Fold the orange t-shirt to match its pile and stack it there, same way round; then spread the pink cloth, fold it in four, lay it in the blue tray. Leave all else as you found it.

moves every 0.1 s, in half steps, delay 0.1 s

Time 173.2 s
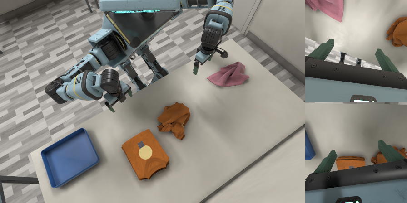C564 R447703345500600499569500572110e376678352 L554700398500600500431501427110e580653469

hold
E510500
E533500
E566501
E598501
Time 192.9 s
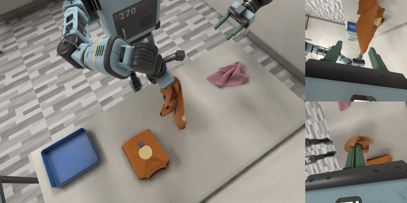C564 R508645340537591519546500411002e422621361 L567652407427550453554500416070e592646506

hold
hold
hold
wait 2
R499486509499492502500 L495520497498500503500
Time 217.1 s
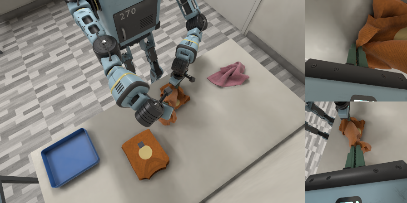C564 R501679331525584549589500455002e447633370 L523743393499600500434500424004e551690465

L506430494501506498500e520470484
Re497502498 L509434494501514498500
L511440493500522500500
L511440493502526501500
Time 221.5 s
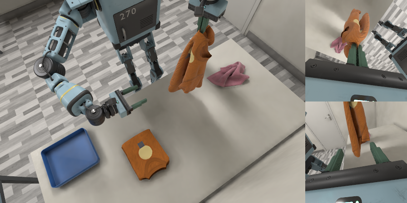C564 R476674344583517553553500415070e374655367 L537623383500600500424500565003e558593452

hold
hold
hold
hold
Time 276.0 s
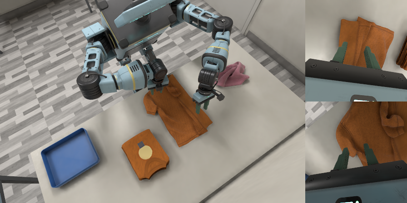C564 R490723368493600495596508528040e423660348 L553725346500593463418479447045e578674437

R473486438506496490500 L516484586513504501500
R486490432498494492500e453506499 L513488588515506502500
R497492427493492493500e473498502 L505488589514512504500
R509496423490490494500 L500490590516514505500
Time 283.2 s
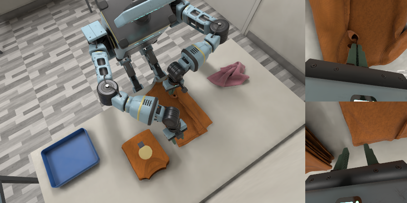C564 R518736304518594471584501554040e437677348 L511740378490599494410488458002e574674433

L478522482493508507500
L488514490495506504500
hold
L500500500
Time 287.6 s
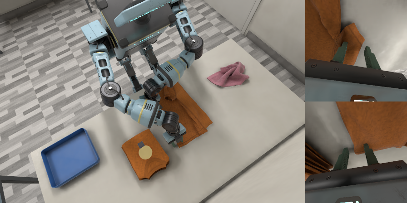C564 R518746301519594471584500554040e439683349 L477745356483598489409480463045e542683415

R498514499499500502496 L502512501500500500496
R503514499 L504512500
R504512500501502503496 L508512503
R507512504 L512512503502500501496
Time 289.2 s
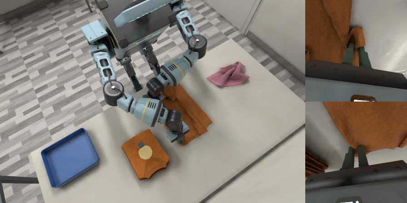C564 R522746304519594471584500554007e442683350 L481746358483598489409480463014e546684416

R497510498501500503497
L498510499500500500497
hold
L498508499501500503497
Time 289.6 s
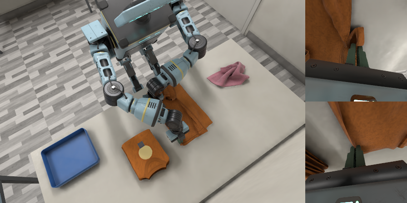C564 R522746304518594471584501554003e442683350 L481746358483598489409480463006e546684416

hold
L500506500500500500500
R500502500503500499500 L503492502502496497500
R503492502 L508472505506492494500e499472502
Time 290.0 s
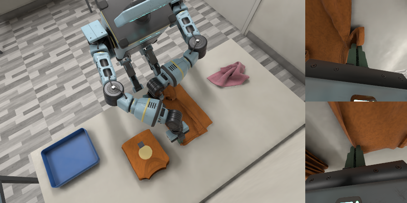C564 R522746304518594471584500554003e442683350 L481746358483598489409480463003e546684416

R507482504502500497500 L515460510506490494500e503464502
R514476509 L519460515506490494500e508466505
R515480510501500498500 L524464518506490494500
R520482510502500497500 L527466517506492494500
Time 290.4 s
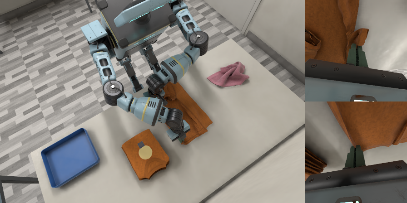C564 R524742305520594472584498554003e442682350 L485738360488599492412486455003e547678417

R520488513 L529472521506492494500
R522486514502500497500 L533474523504492493500
R524488515 L536480525503492495500
R524492515501500498500 L536484525505492496500
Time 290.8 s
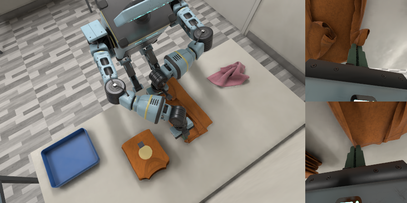C564 R528739308522594474584495554003e445680351 L492732365493600495414491450003e552673419

R525494516501500498500 L537486528506492494500
R524496515502500497500 L537490528506492494500
R525498516502500497500 L538496526504490493500e528484520
R525502516502500497500 L539502527504490493500e528484520
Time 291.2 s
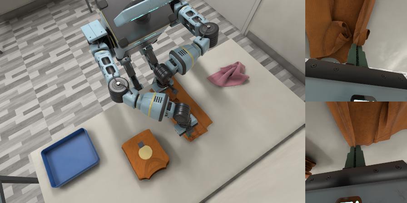C564 R534738311524594475584493554003e449680353 L500729371496600498417496444003e558670423

R525504516e520502510 L538508529504492493500
R525506516502500497500 L538510526504492493500
R525508513 L536516525504490493500
R520518513502500497500 L532524525506490494500
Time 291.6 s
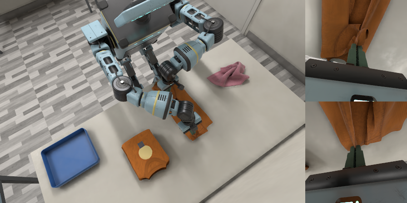C564 R539739315526594476584490554003e453681355 L508731377502600501421502438003e564667427

R515508507 L521514516505494496500
hold
L500500500
hold
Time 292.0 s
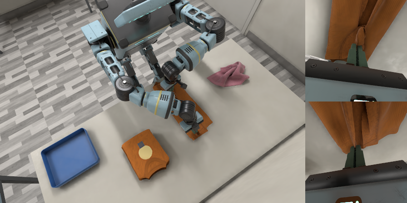C564 R542740316527593477584489554003e455682356 L512734380504600503424505436003e567668429

hold
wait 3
R498504499 L498508499499496497500
R497508501501500498500 L498516499500494496500
R496512500 L498520499502496497500
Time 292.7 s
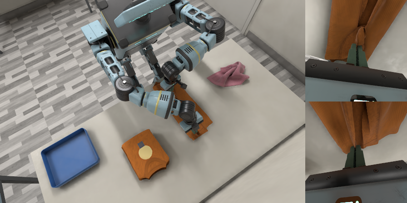C564 R542741316527593477584489554003e455682356 L512734380505600503424506435003e567668428

R497512498502500497500 L498518499502496497500
R498512499 L497518501502496497500
R498510499502500497500 L497518501502496497500
R497510498 L500518500502494497500
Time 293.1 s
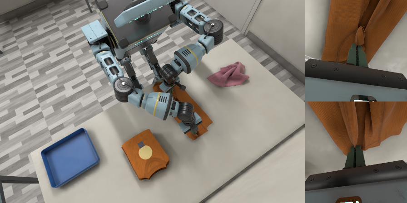C564 R541743316529593478583487554003e453684355 L511738380507600505427509433003e565670427

R497510498503500499500 L498518499
L498512499501498498500
hold
hold
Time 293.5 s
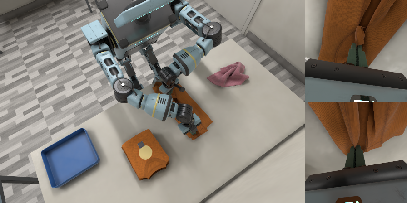C564 R541745315530593479583485554003e453685355 L511742379509599506429511431003e563672425

hold
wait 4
R505500503501500498520 L506500506501500498521
R508498505502500497500 L511498509503500495500
R510498506503500495500 L512498510504500493500
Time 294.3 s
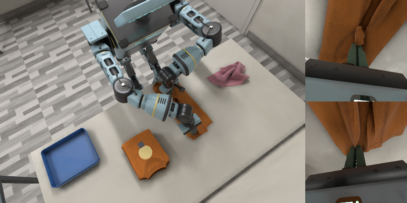C564 R541745316531593480583484553011e453685355 L512742380509599507429511431006e564672426

R508498505 L512500510504500493500
R508498505502502497497 L511500512503500495500
R510498506503502495500 L511498512503500495500
R510498506503500495500 L512498510503500495500
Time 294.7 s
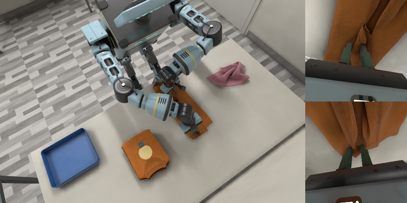C564 R543744317533592481583481553020e453685355 L514741382514599509429516431024e564671426

R508498505 L511500509503500495500
R505498503501500498500 L507500507502500497500
hold
R500500500500500500503 L500500500
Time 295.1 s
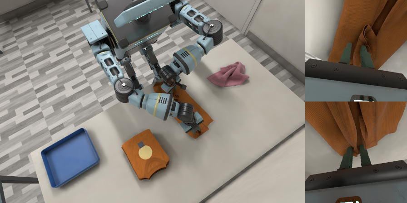C564 R545744318535592482582478552020e454686355 L516741384517598511430520431024e564670426

hold
hold
R500500500500500500497
hold
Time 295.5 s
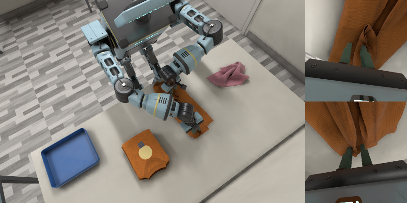C564 R545744318535592482582478552023e454686355 L517741384517598511430520431024e564670426

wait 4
R500500500500500500503
R496484502501500498521 L504484505500500500516
R489452507502500497500 L512452515498504503500
R475434513502502497500 L519436522498508506500e533464533
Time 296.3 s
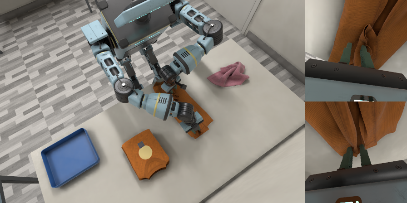C564 R545743318536592483582478552020e453685355 L517740385517598511430520432028e565669427

R459440519506506499500 L524446525497512508500e534466536
R442458520510510504500 L526464526497518508500e541480540
R431466520513514506500 L529474525496524510500
R424472523514516509500 L531482526498526511500
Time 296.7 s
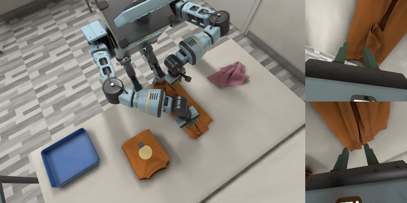C564 R536730322536592485584475547041e442678350 L522728390513599508423515438040e573663435

R420472525512518510500 L530484528498528511500
R418474529512518510500 L530484528496528510500
R418476529514518509500e433476490 L530484528496526510500
R419480531515520510500e434478496 L530486528496526510500
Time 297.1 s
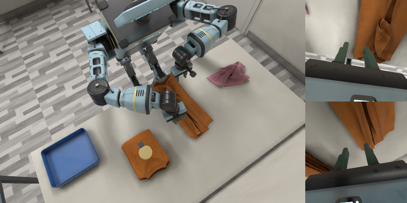C564 R519724328529595489591476533041e427673346 L528724396506600503411507456040e583663445

R422484533514520509500e437482498 L528490527496526510500
R429490538514522509500 L526492526496526510500
R434492541514526509500 L524492525496524507500
R440492542513526506500 L521492523494524506500
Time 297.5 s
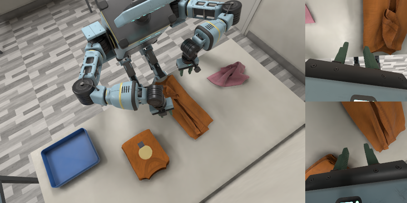C564 R502720335523597495596478516041e413669346 L535722402499600499403499475040e591665456

R442496544513526506500 L519494522494524506500
R442498546515528507500 L521496523494526506500
R444500547515528507500e455496507 L521496523494526506500
R444500547513528506500e454492509 L521496523494524506500e516508546
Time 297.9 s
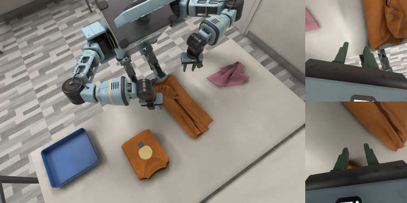C564 R489719345518598500598482494041e402668347 L539721407494600495400494494040e596668466

R443500549513528506500 L519494522494524506500e514504545
R443498549513526506500 L519494522494524506500
R444500547512526507500 L521496523494524506500
R455500538510522506500 L517496518495520504500
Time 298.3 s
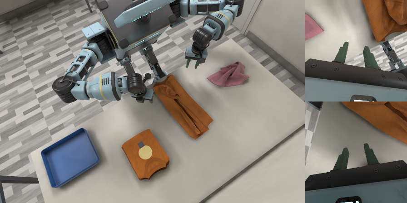C564 R477719356516599506595487471041e391667349 L544719412488599492401489513040e599670476

R478500519
R495500504 L502500501500502500500
hold
hold
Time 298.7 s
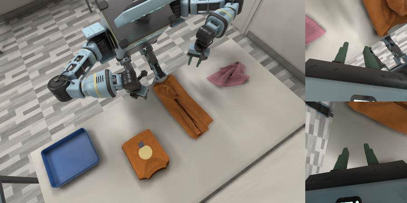C564 R471719361514599509592490462041e386668350 L546719415486599491403488522040e601671481

R508506517501510498515 L482508498497512498516
R518514535503520499500 L464514496493526496500
R520518539503522499500 L458516495493530496500
R520516539503522499500e527490496 L459516493492528497500
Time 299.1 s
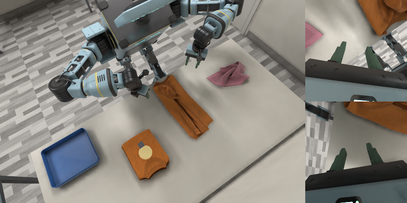C564 R473721365515598509589490455056e388668350 L542721414486599490406490532056e600672478

R520516539503522499500 L461516494492528497500
R520516539501522498500 L460516496493528496500
R520516539503522499500 L460516496493528496500
R520516539503522499500 L460516496492528495500e490496467
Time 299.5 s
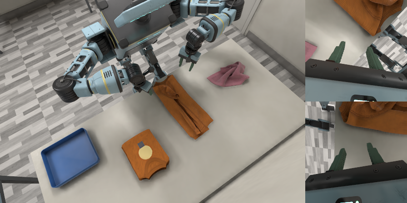C564 R477724374518598507580490440056e394667348 L533724413487598488415495552056e598673471

R520516539503522499500 L460516496492530495500
R519516538503522499500 L459516493493528496500
R519516538501522498500 L459516493492528497500
R520516539501522498500 L460516496492530497500
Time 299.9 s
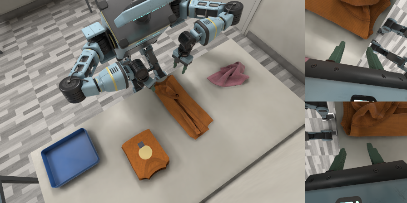C564 R482728382519598506568491428056e402666347 L524728412488598485428502569056e595673463

R520516539503522499500 L460516496493528496500
R518514535503520499500e545496500 L463514495493526496500
R510508521501512498500e527490503 L476508497495516497500
R505504508e509498501
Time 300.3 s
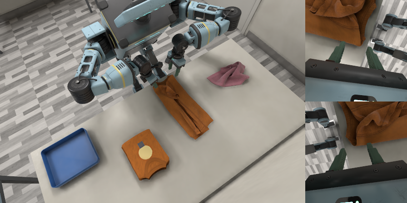C564 R487731390521598504556492417056e411666346 L516731411487598483445508583056e592675455

R500500500500502500500
hold
hold
R501516498 L500516500
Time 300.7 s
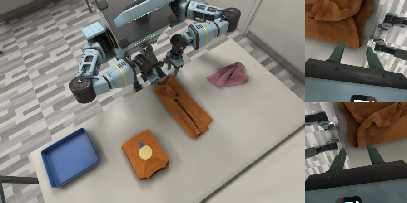C564 R487732391522598504553491416056e413665346 L515731410487598482447509584056e591675454

R503532499 L499532502
R504536498 L499536502
R504536498 L501536503
R504536498 L501536503
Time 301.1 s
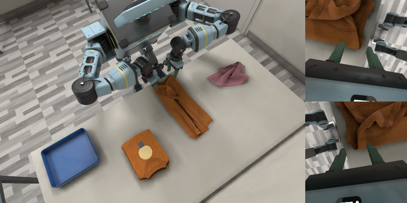C564 R488737391522598504554491416056e414669346 L515737411487598482447509584056e591678453

R504534498 L501534503
R504536498e508516498 L499534502e501514498
R504532498 L499532502
R503520499 L499520502
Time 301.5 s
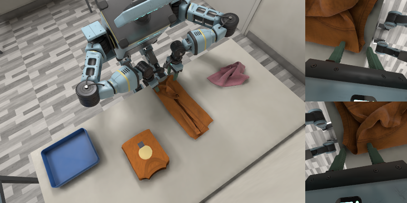C564 R488745390522598504554491416056e416673345 L515745411487598482447509584056e591683453

hold
L500504500
hold
hold
R503504495500500500496 L503504495500500500496
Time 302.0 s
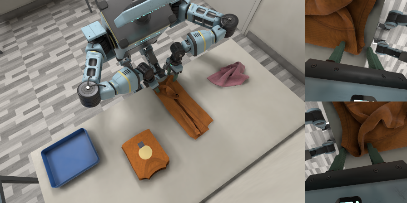C564 R489747390521598504554491416056e416674345 L515747411487598482447509584056e591684453

R506504490 L506504490
R509504486501500498496 L510502485
R510504485 L511502483498500499496
R510502485500500500496 L511502483
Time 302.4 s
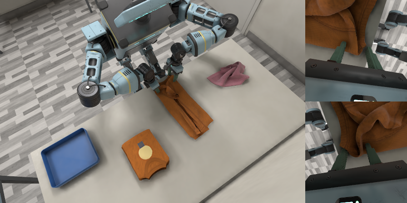C564 R489747389522598504554492416048e416675345 L515747410487598483447508584052e591684453

R510502485 L511502483500500500496
R509502486500500500496 L510502485
R507502488 L507502488497500501496
R504502493500502500496 L505500492
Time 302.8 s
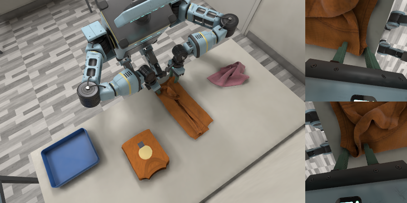C564 R491747386522598504554491416040e416675345 L517747407487598483447508584045e591684453

L502500497500500500496
R500504500500500500496
L500502500500500500496
R500502500502500501496
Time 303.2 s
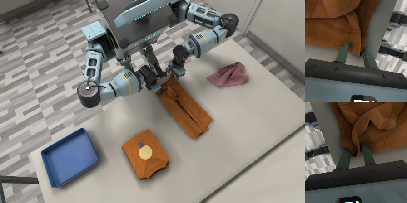C564 R492747385522597504554491416032e416675345 L518747406487598482447508584037e592684454

L500502500500500500496
R498504499500500500496
L500502500500500500496
R499504502502500501496
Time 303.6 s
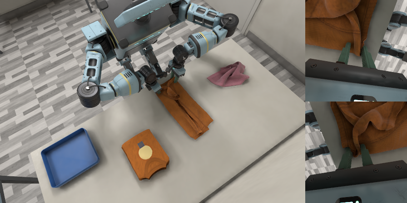C564 R492747385522597504554491416024e416675345 L518747406487597482447509584029e592684454

L499502502502500501496
R498504499501500503496
L500502500500500500496
R499504502500500500496
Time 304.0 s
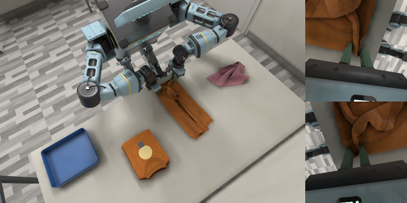C564 R492747385522597504554491416017e416675345 L518747406487597482447508584022e592684454

L500502500500500500496
R498504499502500501496
R498504499 L500502500502500501496
R498504499502500501497
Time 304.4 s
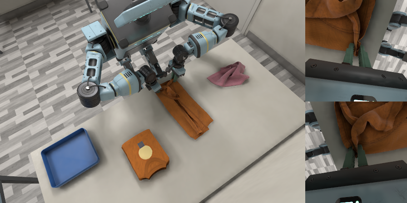C564 R492747385522597504554491416010e416675345 L518747406487597481447509584014e592684454

L500502500500498500497
hold
L500504500501500498497
R497504501499500502497
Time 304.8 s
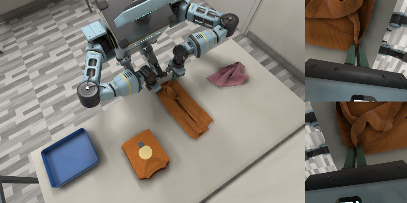C564 R492747385522597504554491416006e415675345 L518747406487597481446509584007e592684454

hold
hold
hold
L500502500502500501505
R498504499502502501505
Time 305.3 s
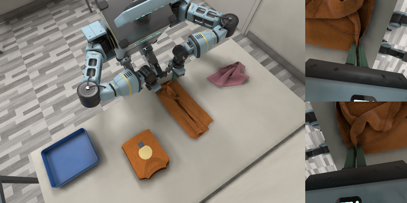C564 R492747385522597504554491416005e416675345 L518747406487598482447509584005e592684453

hold
R498504499500500500505 L500504500500500500500
hold
hold
